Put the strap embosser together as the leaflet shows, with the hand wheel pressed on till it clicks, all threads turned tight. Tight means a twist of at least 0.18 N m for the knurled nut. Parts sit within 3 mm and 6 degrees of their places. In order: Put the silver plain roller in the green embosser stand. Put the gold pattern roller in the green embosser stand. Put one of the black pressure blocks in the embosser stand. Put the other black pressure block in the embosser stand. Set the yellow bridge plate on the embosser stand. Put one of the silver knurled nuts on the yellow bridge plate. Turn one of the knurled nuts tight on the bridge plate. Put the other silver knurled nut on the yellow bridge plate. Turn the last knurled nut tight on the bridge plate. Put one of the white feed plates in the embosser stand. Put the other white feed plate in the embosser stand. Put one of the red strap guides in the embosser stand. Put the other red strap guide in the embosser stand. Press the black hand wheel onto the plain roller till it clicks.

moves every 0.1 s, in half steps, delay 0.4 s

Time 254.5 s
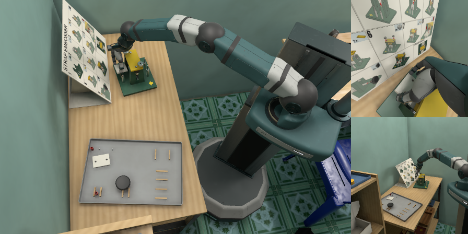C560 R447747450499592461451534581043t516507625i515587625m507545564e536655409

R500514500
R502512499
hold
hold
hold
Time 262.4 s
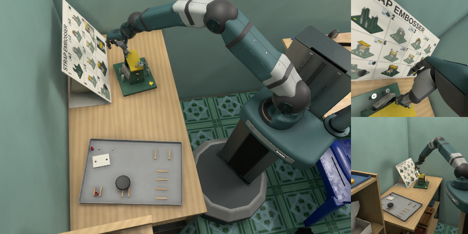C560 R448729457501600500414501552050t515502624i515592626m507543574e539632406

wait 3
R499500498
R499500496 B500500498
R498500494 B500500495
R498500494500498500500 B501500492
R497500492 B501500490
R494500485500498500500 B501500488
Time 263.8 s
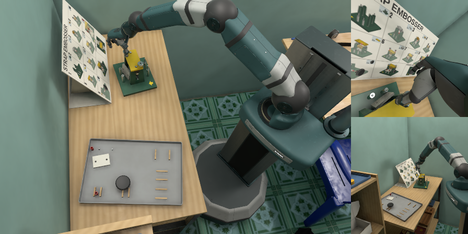C560 R449729459501600500415501553050t515502624i515592626m507543574e539631407

R483500459500494500500 B502500478
R480500456500492500500 B502500477
R478500453500492500500 B502500476
R478500451500492500500 B502500476
R476500447500490500500 B502500476
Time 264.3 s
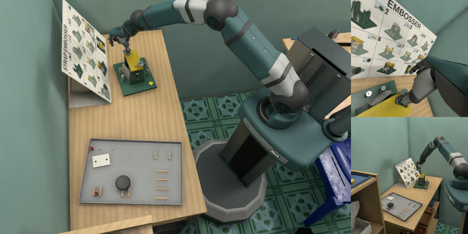C560 R450729462501600500416501554050t515502624i515592626m507543574e539630408

R476498447500490500500 B502500475
R476498447500490500500 B503500475
R476500447500490500500 B503500476
R473502444500490500500 B502500477
R474500446500490500500 B502500477
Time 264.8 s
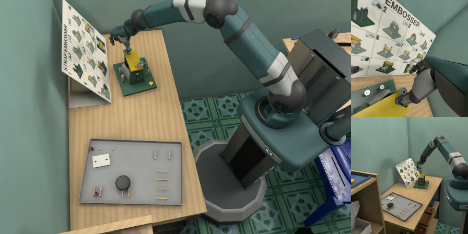C560 R451729463501600500416501555050t515502624i515592626m507543574e538629409

R477498449500492500500 B502500478
R478500451500492500500 B502500480
R476500451500492500500 B502500481
R476500453500492500500 B502500483
R480500456500492500500 B501500485
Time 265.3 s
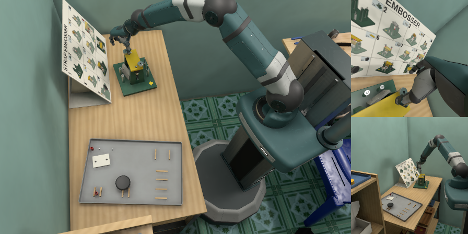C560 R451729463501600501416501555050t515502624i515592626m507543574e537628409

R481500460500492500500 B501500487
R485498465500494500500 B501500489
R486500469499496498500 B501500491
R486502473499496498500 B501500493
R488500479500496500500
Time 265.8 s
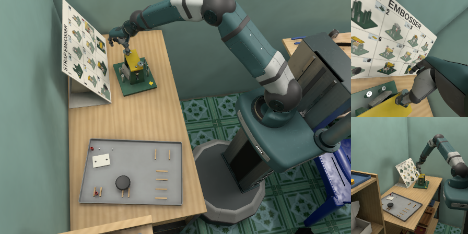C560 R450729461501600501416501554050t515502624i515592626m507543574e536626409

R491500482 B500500498
R494500485500498500500
R496498489500498500500
R495498491
hold
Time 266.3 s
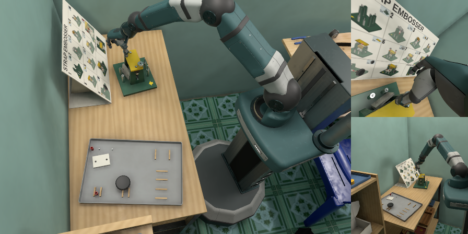C560 R448729458502600500415501552050t515502624i515592626m507543574e535626408

R499500498
hold
hold
hold
hold
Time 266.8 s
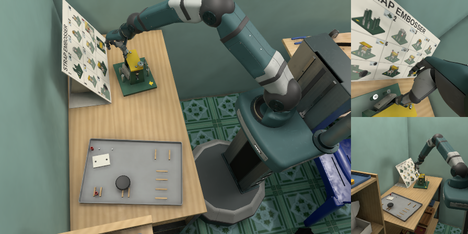C560 R447729456501600500414501551050t515502624i515592626m507543574e535626407

hold
R500492500499498498500
R499486498501496497500t500507500i500495500
R499488496504488492500t500513500i500489500
R500494494505482485500t500513500i500489500
R498504494506476481500t500512500i500489500
R497512492508472480500t500510500i500488500
R499518492507470478500t500509500i500488500
R499516492505470479500t500508500i500494500
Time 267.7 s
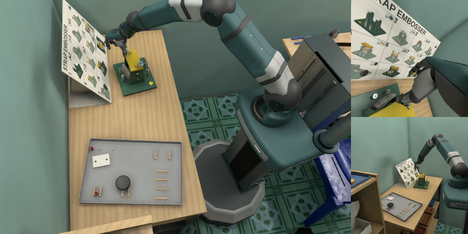C560 R447727456504600502412503548042t515508624i515587626m507543574e535625406

R499516492505470479500t500502500i500495500
R497516491506470481500t500502500
R498518490504470482500i500496499
R499518492504468482500t501506499i501493498m500500498
R499518492503468480500t500502500i499500500m500500501
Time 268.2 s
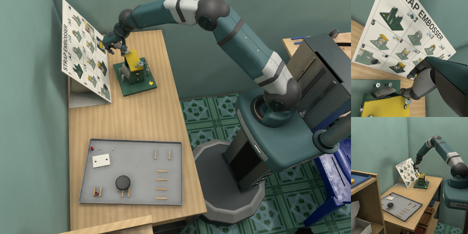C560 R448730454521597510405518526018t515523624i515570626m507543574e532630406

R499518492501468480500
R501516491502468482500i499503501
R501516491500468483500i500501500
R501516491500468483500
R499518492500468483500
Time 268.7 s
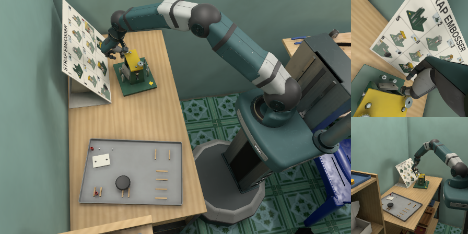C560 R448734453533592521406534499011t516528624i516564625m507543573e528638407

R500518494499468485500
R502518493498466484500
R503518490498466484500
R501520491497468486500
R502528495498476488500
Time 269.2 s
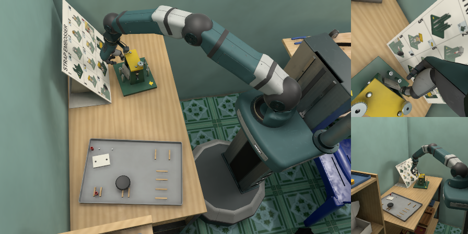C560 R448738451539586533417548473014t515527624i515567625m507543574e524647407

R506538498497482492500
R508542504498490494500
R509538507
R509528507500502500500
R506516504
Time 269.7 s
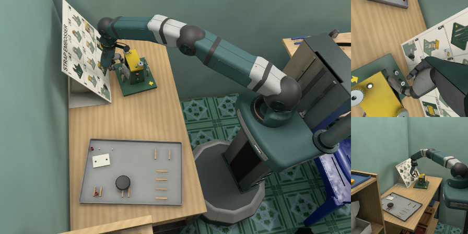C560 R448744449539582542434557451014t515527624i515567625m507543574e521658407

R503508501
hold
hold
hold
hold
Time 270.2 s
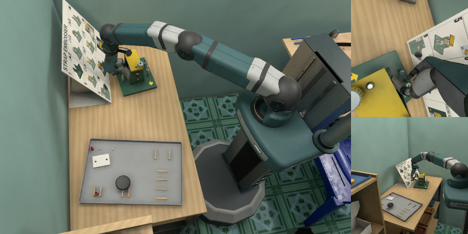C560 R450752451540581543437558448014t515527624i515567625m507543574e520664408

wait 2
R503504503
R506508504
R508512505500502500500
R507512506
R507510506
R503508503
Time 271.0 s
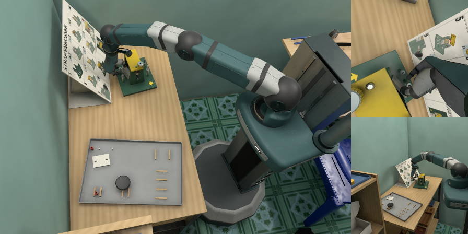C560 R451753451540581543437558448014t515527624i515567625m507543574e520664408

R503504501
R500504500
R500502500
hold
hold
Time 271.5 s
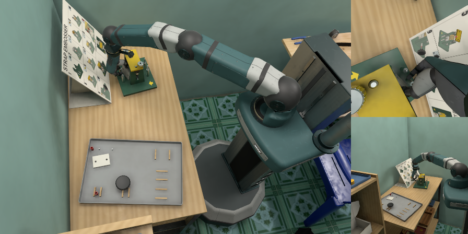C560 R452755452540581543437558449014t515527624i515567625m507543574e521665409

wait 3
R499500498
R497500497
R494502496
R493502494500498500500
R492502495
R492502495
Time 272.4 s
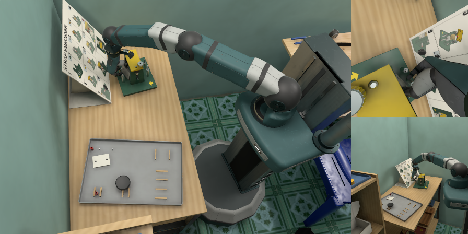C560 R452756452540581543437558449014t515526624i515567625m507543574e521665409

R494500496
R497498497
R497494499
R497492499
R500488500
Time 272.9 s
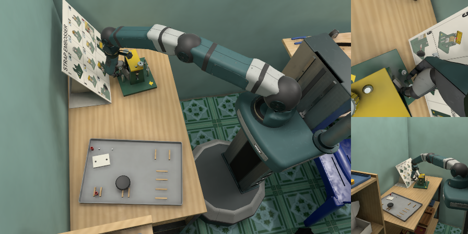C560 R450756451540581543437558448015t515525624i515567625m507543574e520668408

R503486501
R503490501
hold
hold
hold
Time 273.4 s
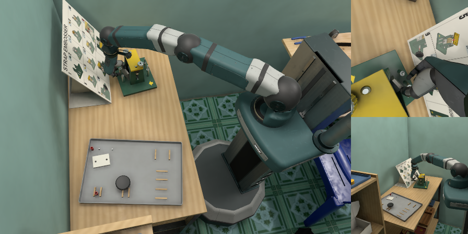C560 R450754450540581543437558448014t515526624i515567625m507543574e520667408

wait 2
R503502503t500503500i500498500
R508502505t501507499i501494499m500500497
R512504508t500502500i500498500m499500500
R510506509t500505499i500495499m500500498
R508508505t499500500i499500500m500500501
R505510502t500499500i500501500
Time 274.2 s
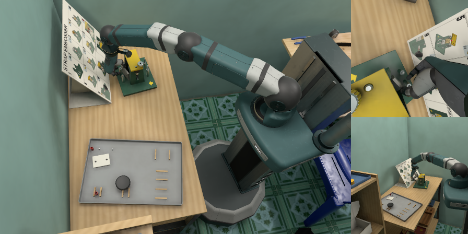C560 R450753451540581543437558448013t515527624i515567625m507543574e520665408

R503510501
R503512501
R500510500
R500510500
R497506499501504504500
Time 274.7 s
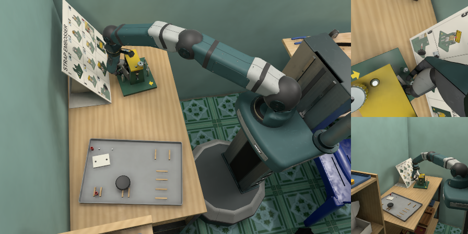C560 R453755452540581543437558448007t515531624i515563625m507543573e521664409

R497504497502510506500
R495500493502512506500
R495500493502512506500
R496500495503514508500
R498498494502518510500
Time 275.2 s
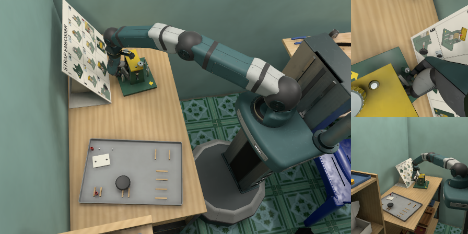C560 R453758452539581543436558449009t515530624i515564625m507543574e521665409

R498498494502518510500
R499498496501514508500
R499500498
R501500497501502502500
hold
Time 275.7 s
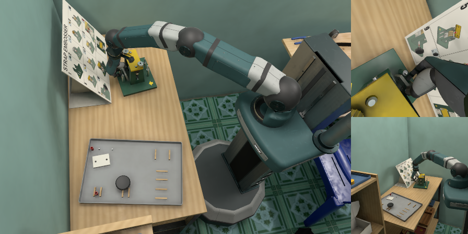C560 R452758451539583539427554459009t515529624i515564625m507543574e521660408

hold
hold
hold
Rt500500501
hold
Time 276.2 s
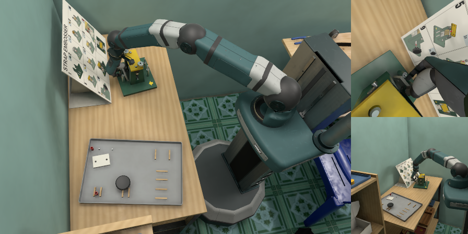C560 R452758450538584538422551464010t515529624i515564625m507543574e522657408

hold
Rt500501500
hold
R501500504499502498500
R502500506497504499500
R503498508497506497500
R505498507497506497500
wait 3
